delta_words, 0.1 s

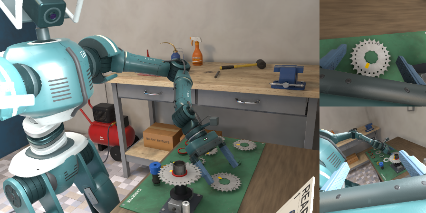R -297 146 554, 73 19 66, 66 6 -75, 110. L 153 494 763, 49 68 -55, -75 1 -66, 110. Base. Camera 536, -3 33 94, 100 7 0

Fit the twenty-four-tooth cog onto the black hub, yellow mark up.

R right 0 L right 3 down 14 near 4 tipaway 0 B500500500
